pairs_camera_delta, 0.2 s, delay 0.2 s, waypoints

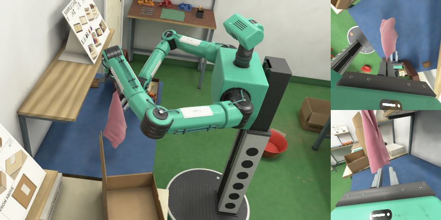R -229 -10 1689, -42 66 -62, -90 -35 25, 20. L -212 -93 1491, 3 65 76, -78 -46 43, 2. Base. Camera 2007, 13 -78 -61

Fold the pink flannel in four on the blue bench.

R: position x=-15 y=+5 z=-22 rotation rx=+0.6 ry=+1.1 rz=+0.4 | L: position x=+0 y=+0 z=+0 rotation rx=+0.0 ry=-0.1 rz=+0.1 grip=+2 | base forward=+0 left=+0 turn_left=+0.0
